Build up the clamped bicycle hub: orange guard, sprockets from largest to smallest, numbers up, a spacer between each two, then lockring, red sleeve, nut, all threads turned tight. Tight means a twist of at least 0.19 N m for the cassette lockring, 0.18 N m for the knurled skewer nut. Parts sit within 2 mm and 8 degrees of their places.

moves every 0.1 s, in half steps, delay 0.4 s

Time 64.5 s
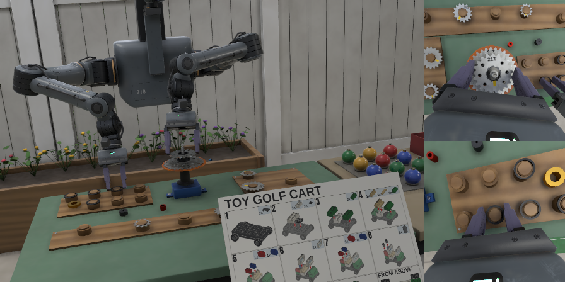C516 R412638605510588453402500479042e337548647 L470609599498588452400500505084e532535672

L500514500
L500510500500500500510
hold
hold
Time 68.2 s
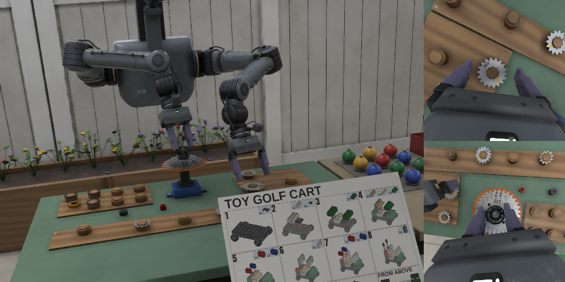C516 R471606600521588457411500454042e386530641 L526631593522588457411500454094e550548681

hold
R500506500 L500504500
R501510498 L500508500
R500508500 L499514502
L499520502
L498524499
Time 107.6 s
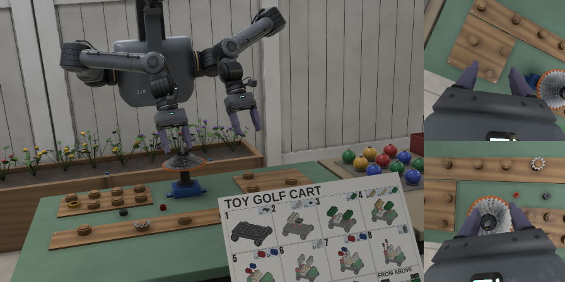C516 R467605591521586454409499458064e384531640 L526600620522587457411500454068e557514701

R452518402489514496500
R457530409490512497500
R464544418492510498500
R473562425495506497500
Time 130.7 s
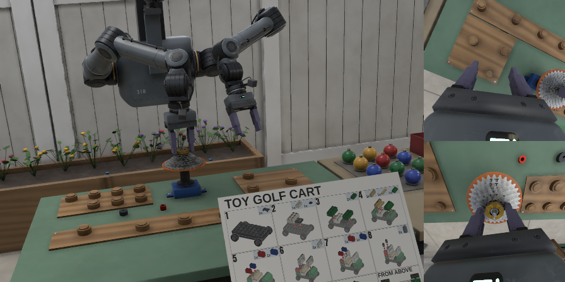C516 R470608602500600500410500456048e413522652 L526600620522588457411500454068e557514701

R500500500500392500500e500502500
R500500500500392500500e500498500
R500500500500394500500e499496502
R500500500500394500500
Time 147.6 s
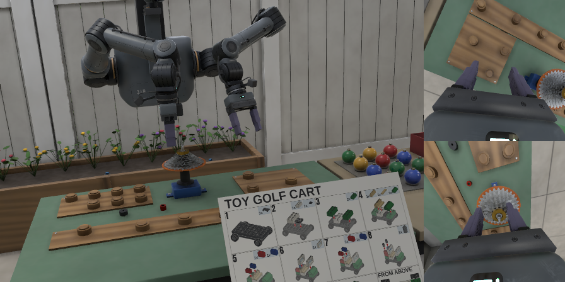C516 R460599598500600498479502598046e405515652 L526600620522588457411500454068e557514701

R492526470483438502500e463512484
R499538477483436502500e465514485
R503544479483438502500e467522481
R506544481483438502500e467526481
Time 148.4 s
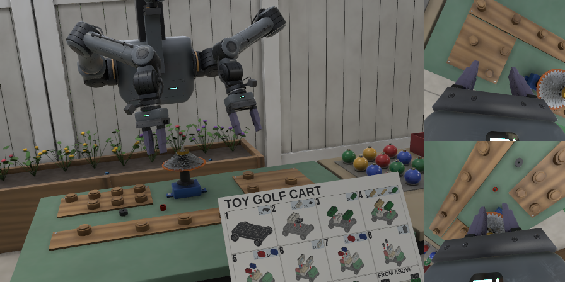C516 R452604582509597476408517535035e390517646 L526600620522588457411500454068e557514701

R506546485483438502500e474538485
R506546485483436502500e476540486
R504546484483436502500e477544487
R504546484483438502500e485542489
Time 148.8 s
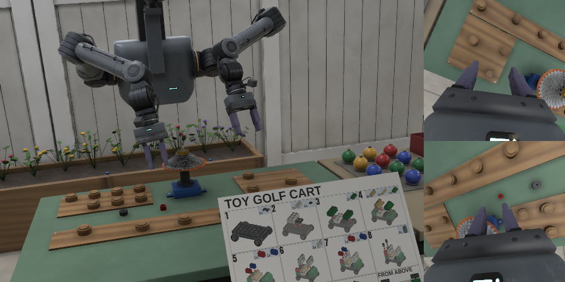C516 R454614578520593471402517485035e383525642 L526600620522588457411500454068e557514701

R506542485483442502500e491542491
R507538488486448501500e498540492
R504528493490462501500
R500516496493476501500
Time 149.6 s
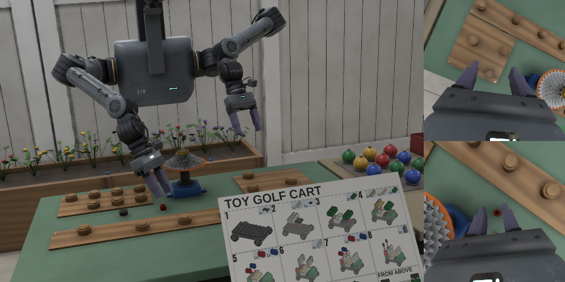C516 R456632572541588476447502415035e377541638 L526600620522588457411500454068e557514701

R500504500
R500512500
R500522500
R500528500
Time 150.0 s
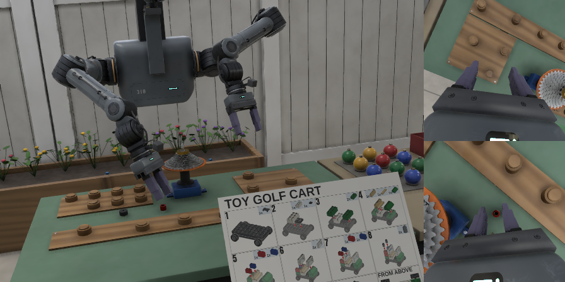C516 R456634572542588478453500412035e378542638 L526600620522588457411500454068e557514701

R500530500
R500526500
R500518500
R498510499
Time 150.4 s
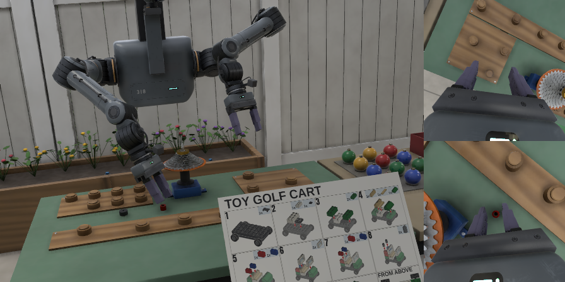C516 R456637572542588478453500412035e378544637 L526600620522588457411500454068e557514701

R498504499
hold
R500500500500500500465
hold
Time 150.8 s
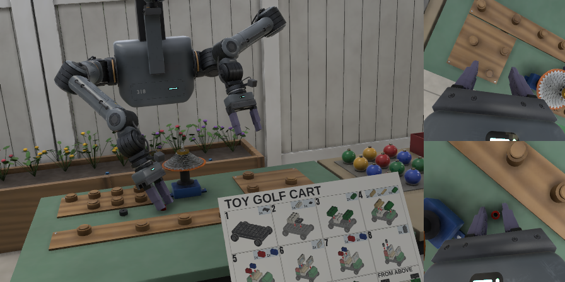C516 R456642572542588478453500412035e379547637 L526600620522588457411500454068e557514701

hold
hold
hold
hold
hold
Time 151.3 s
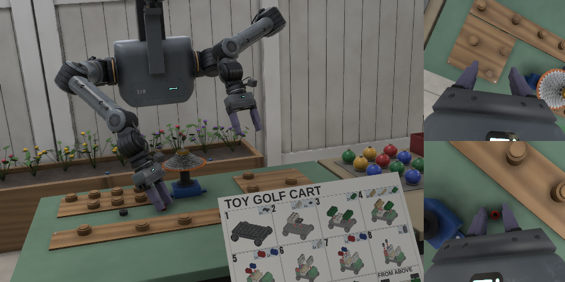C516 R456642572542588478453500412028e379548637 L526600620522588457411500454068e557514701

hold
R500498500
R500494500
R500488500
R500482500
R502472501500504500500
R503460506500508500500
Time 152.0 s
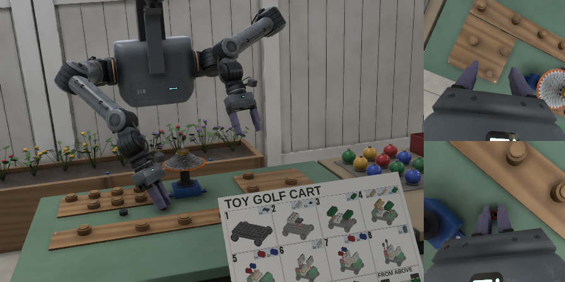C516 R456642572542588478453500412017e379547637 L526600620522588457411500454068e557514701

R505438512500518500500
R507418520500528500500
R511404529500532500500
R518398538502534501500
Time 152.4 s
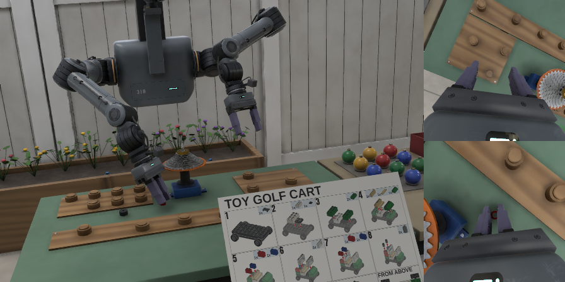C516 R456638572542588477452500412017e378545637 L526600620522588457411500454068e557514701

R526402547502532501500
R535410556500530500500
R538424563499526502500
R540440564501520503500
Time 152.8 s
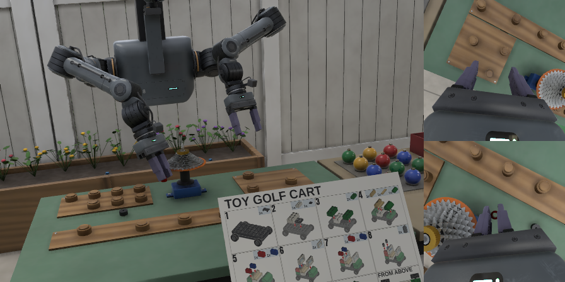C516 R458618577536587468434500425017e374534639 L526600620522588457411500454068e557514701

R537464557502514501500
R530488549500510500500
R518502533500506500500
R511506518
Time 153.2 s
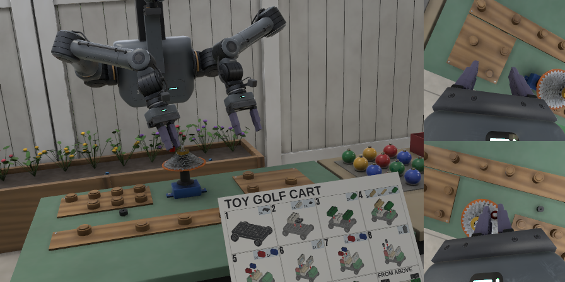C516 R465601588529587461420500439017e378522643 L526600620522588457411500454068e557514701

R503508506
hold
hold
hold
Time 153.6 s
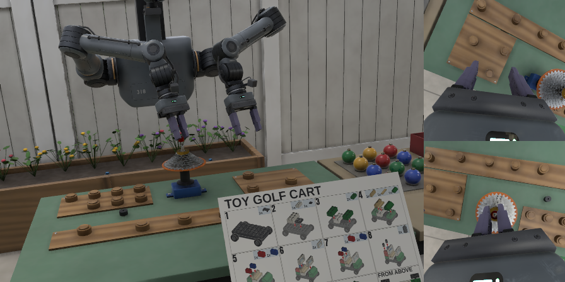C516 R471596599526588459415500447017e384518645 L526600620522588457411500454068e557514701

hold
R501506498
R501514498
R500516500
R500514500
R500510500
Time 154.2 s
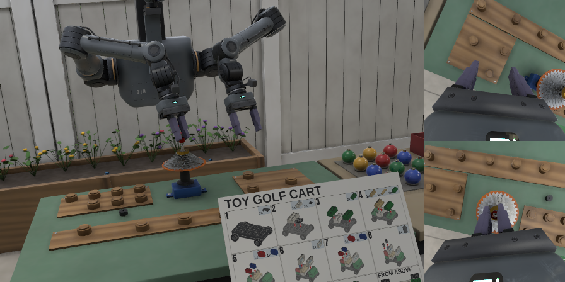C516 R472597600526588459416500446017e384519645 L526600620522588457411500454068e557514701

R502508501
hold
R501502503
R497500501
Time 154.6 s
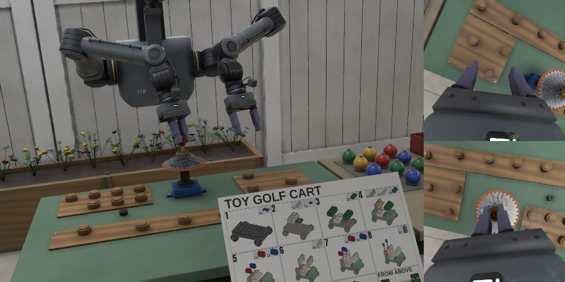C516 R472600599526588459416500446017e384520644 L526600620522588457411500454068e557514701

R497500498
R499500497
R504500497
R503502499
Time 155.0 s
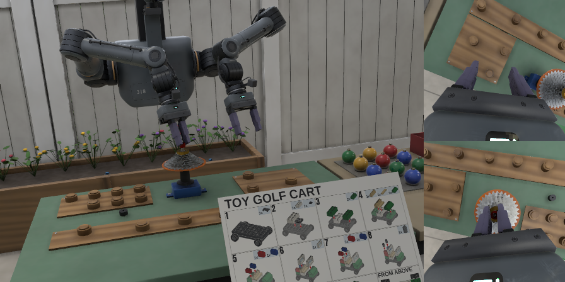C516 R472601600526588459416500446017e385521644 L526600620522588457411500454068e557514701

R501502503
R499502502
R497500498
R498500499
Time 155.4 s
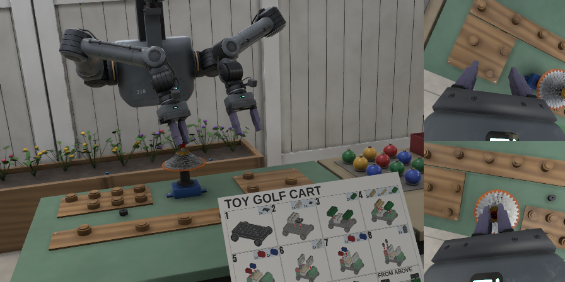C516 R472601599525588460416500446017e385521644 L526600620522588457411500454068e557514701

R500500500
R500502500
hold
R500502500
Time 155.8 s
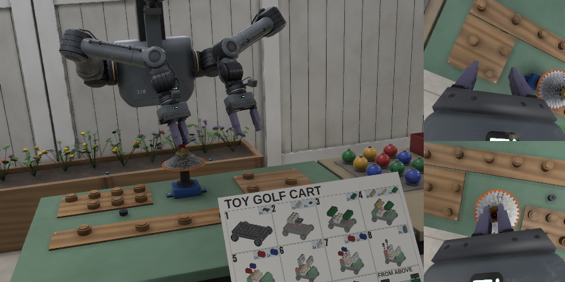C516 R472602600526588460416500446017e384521644 L526600620522588457411500454068e557514701

hold
hold
hold
R500504500
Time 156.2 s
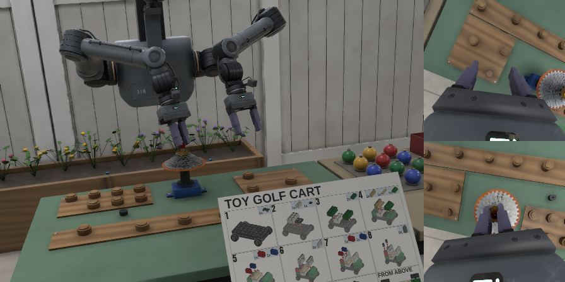C516 R472602600526588459416500446017e384521644 L526600620522588457411500454068e557514701

R500508500
R500510500
R500510500500500500513
hold
hold
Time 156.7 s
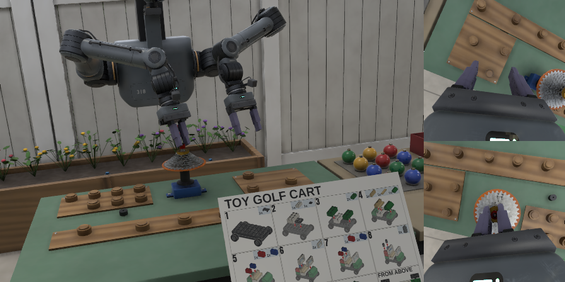C516 R472603600526588459416500446017e384521644 L526600620522588457411500454068e557514701

hold
hold
hold
hold
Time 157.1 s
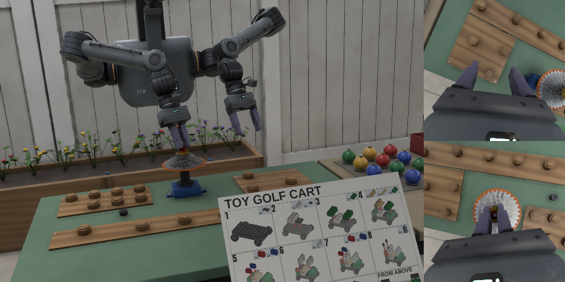C516 R472604600526588459416500446017e385522643 L526600620522588457411500454068e557514701

R498494503
R493484508e494484506
R486474513
R475468511500500500511
R458474497
R442486477
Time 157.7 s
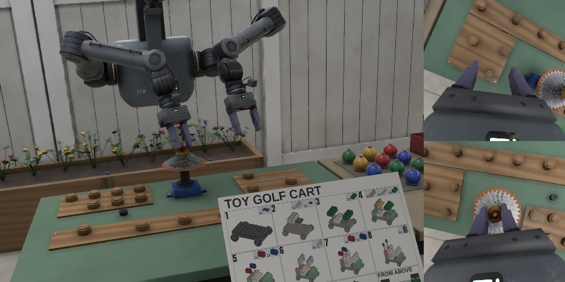C516 R472604600526588459416500446030e384522643 L526600620522588457411500454068e557514701

R426504456
R419518441
R422534435e445522496
R428548437e456528496
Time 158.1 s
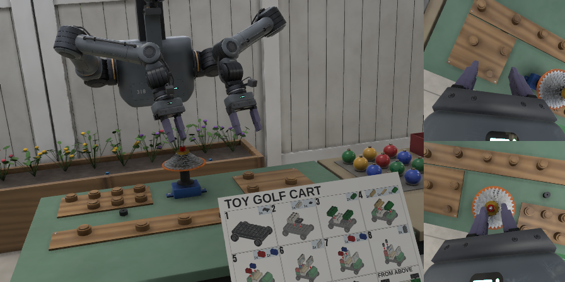C516 R466598601526588459416500446035e378518645 L526600620522588457411500454068e557514701

R438564438e468538491
R445576439
R448580441
R450580442
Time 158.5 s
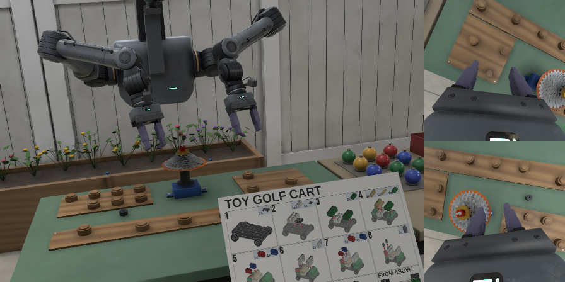C516 R449601589526588460416500446041e365521644 L526600620522588457411500454068e557514701

R454574447
R458566451
R471546465
R481526480
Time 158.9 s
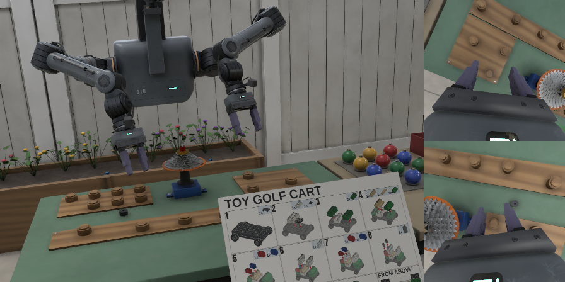C516 R437615577526588460416500446041e359531642 L526600620522587457411500454068e557514701

R493510492
hold
R500500500
hold
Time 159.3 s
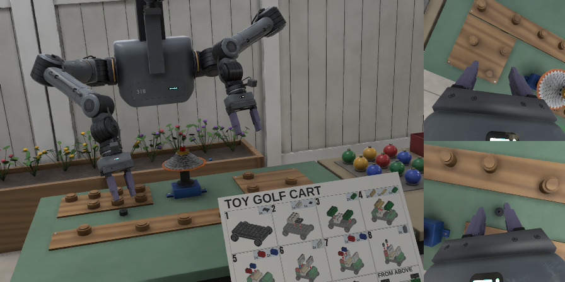C516 R427632565525588460416500446041e358541640 L526600620522588457411500454068e557514701

R500500500
R500506500
R500512500
R500520500
R500528500
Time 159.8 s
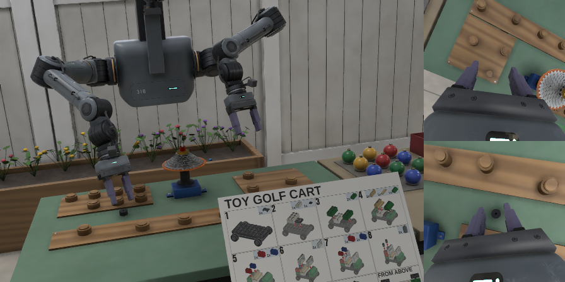C516 R426633564526588459416500446041e358542640 L526600620522588457411500454068e557514701

R500530500
R500526500500502500500
R500518500
R502512501
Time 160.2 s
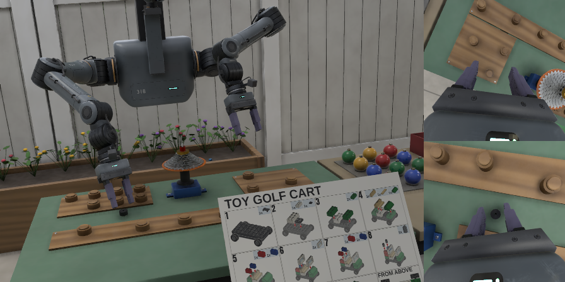C516 R426637564526588460416500446041e359543640 L526600620522588457411500454068e557514701

hold
hold
R500500500500500500460
R500500500500500500460
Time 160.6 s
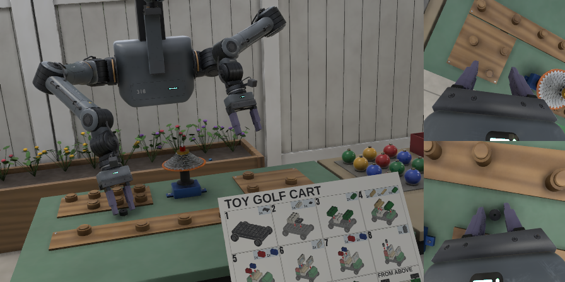C516 R426641564525588459415500447041e360547639 L526600620522588457411500454068e557514701

R500500500500500500460
hold
R500500500500500500471
hold
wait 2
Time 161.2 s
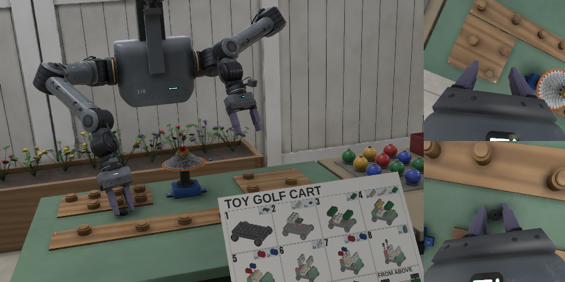C516 R426642564525588459415500447029e360547639 L526600620522588457411500454068e557514701

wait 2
R500496500
R500492500
R500488500e499488502
R500484500e498482503
R505476503
R515466511
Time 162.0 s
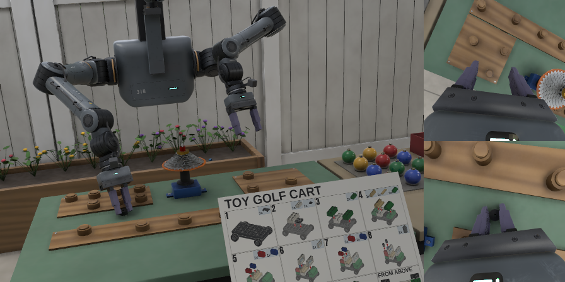C516 R426642564525588459415500447025e360547639 L526600620522588457411500454068e557514701

R530452524
R544440536
R558430548
R566424553
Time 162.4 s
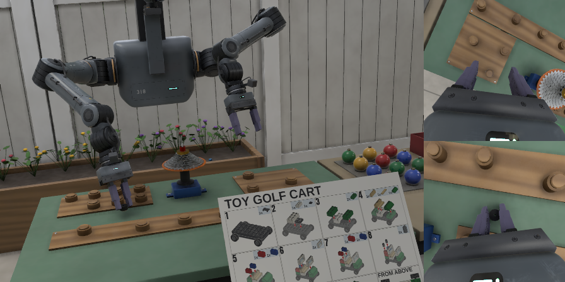C516 R427637565525588459415500447025e360544639 L526600620522588457411500454068e557514701

R568424554
R572426556e536452509
R574426555e543452510
R575430554e549456511
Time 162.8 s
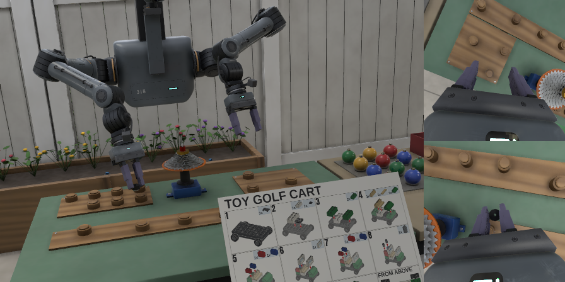C516 R437623574525588459415500447025e361536640 L526600620522588457411500454068e557514701

R575436554e550460512
R573444555e552466513
R561464546e547478510
R548484536e540488506
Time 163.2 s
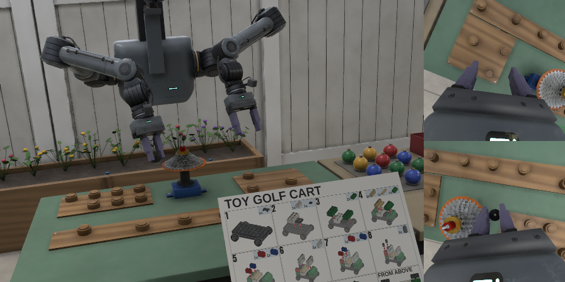C516 R453606586525588459415500447025e369526642 L526600620522588457411500454068e557514701

R533498523
R516506512
R504508505
R500504500
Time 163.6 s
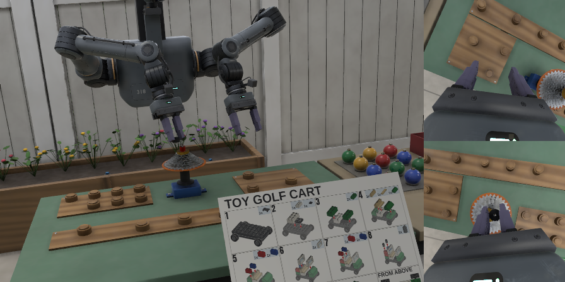C516 R468596597525588459415500447025e380519645 L526600620522588457411500454068e557514701

hold
hold
hold
hold
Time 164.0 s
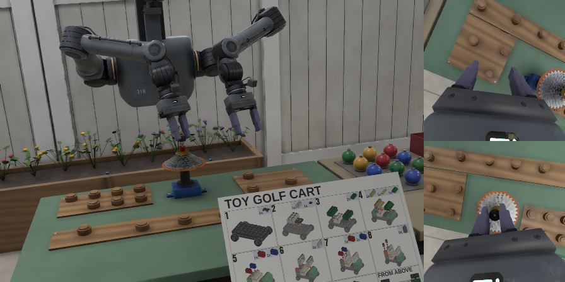C516 R472597600525588459415500447025e384518645 L526600620522588457411500454068e557514701

hold
R498500499
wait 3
R500506500
R502510501
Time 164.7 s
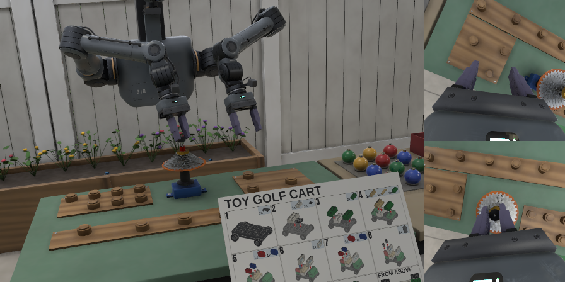C516 R471597599525588459415500447024e384519645 L526600620522588457411500454068e557514701

R501506503
R501502503
R498500499
hold
R499500497
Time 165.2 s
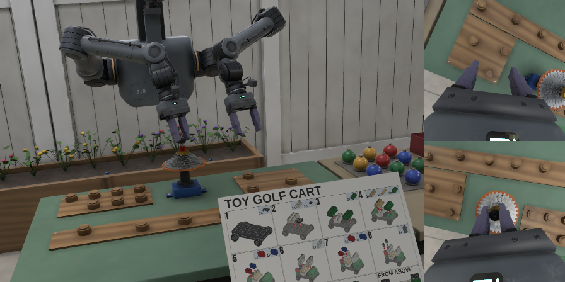C516 R472598600525588459415500447024e384519644 L526600620522588457411500454068e557514701

R502500497
R502502501
R500502504
R499502502
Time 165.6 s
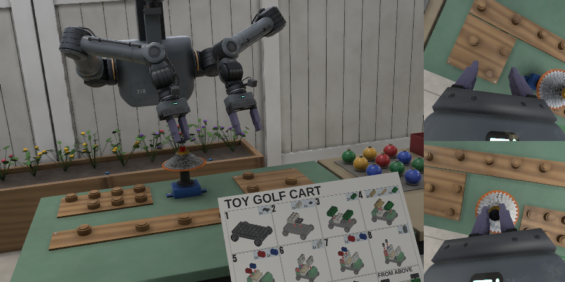C516 R471598600525588459415500447024e384519644 L526600620522588457411500454068e557514701

R497500498
hold
R500500500
hold
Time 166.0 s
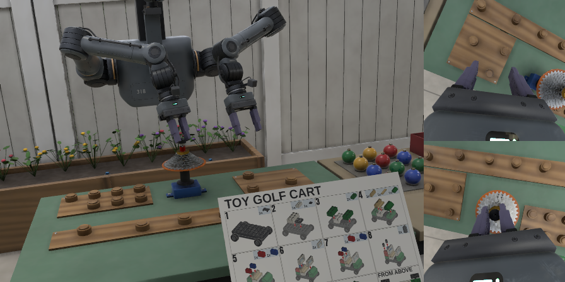C516 R472599600525588459415500447025e384519644 L526600620522588457411500454068e557514701

R501502498
hold
R500502500
hold
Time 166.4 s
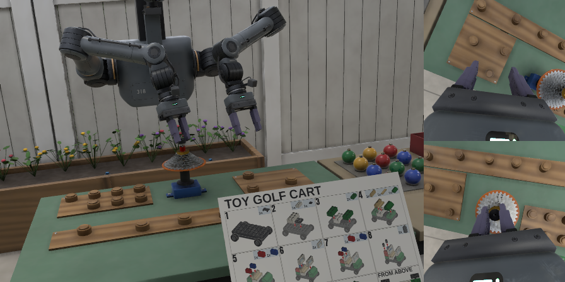C516 R471599600525588459415500447024e384520644 L526600620522588457411500454068e557514701

hold
R500502500
R500504500
R500504500
R500504500500500500510
R500502500500500500509
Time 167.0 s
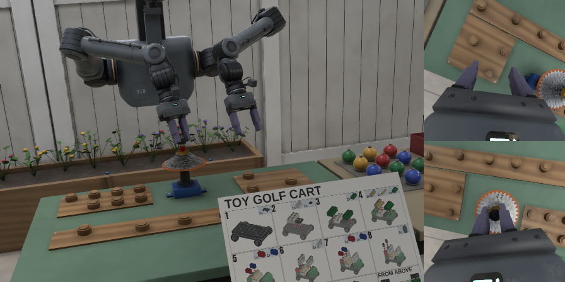C516 R471599599525588459415500447024e384520644 L526600620522588457411500454068e557514701

hold
hold
R500502500503494502500
R500504504517466514500
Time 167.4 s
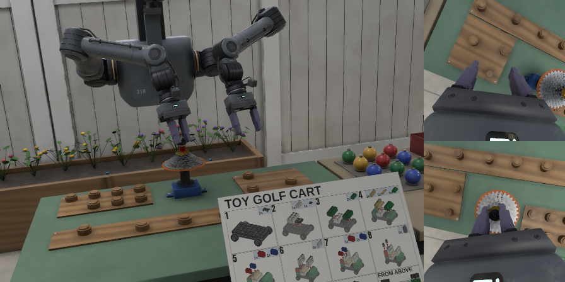C516 R472600600525588459415500447025e385520644 L526600620522588457411500454068e557514701

R499508506530436528500
R498508508533422539500
R495506509529418542500
R498502508519418536500e615488544
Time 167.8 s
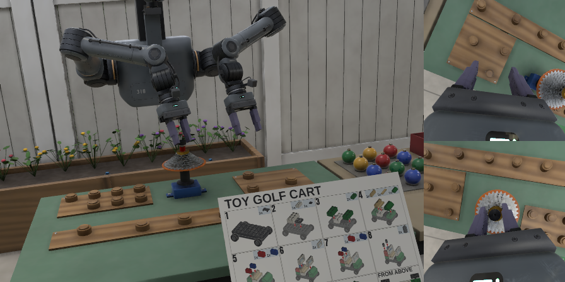C516 R472600600525588460415500447034e385520644 L526600620522588457411500454068e557514701

R497500505509418525500
R496498503503418515500e552498527
R498500499500418504500
R498502499500418500500e503496504
